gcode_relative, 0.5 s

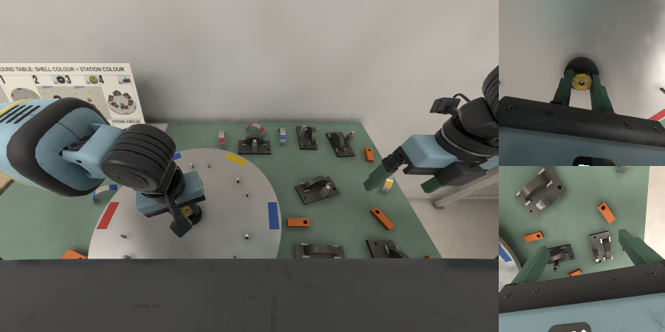R 352 -310 1006, 0 0 -100, -4 -100 0, 110. L 331 148 918, 1 0 -100, -33 94 0, 27. Base. Head 0 54. Camera 184 0 1306, 59 0 -81, 0 -100 0

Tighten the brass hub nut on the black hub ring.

T2 G91 G1 X-0.3 Y0.7 Z-0.2 A0.3 B0.3 C-57.5 S0.1
